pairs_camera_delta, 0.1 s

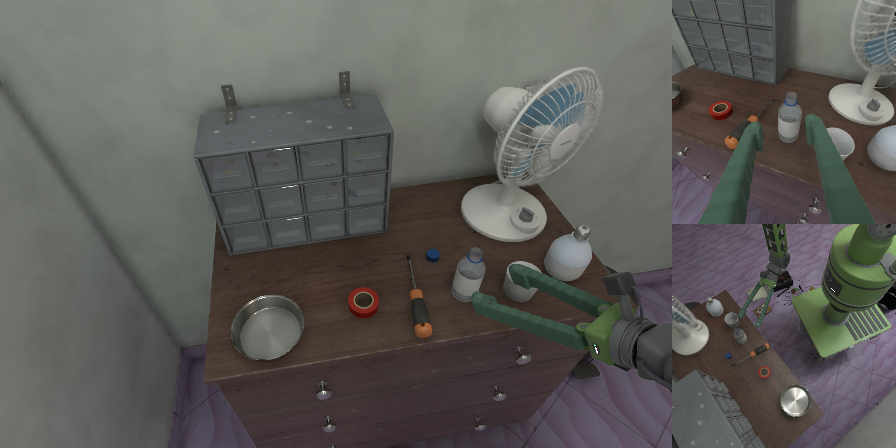R 303 120 725, -36 -14 92, 83 -51 25, 72. Camera 742, -5 -70 -71

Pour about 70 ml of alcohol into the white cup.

position x=-3 y=+5 z=+13 rotation rx=+0.1 ry=+2.3 rz=+9.0
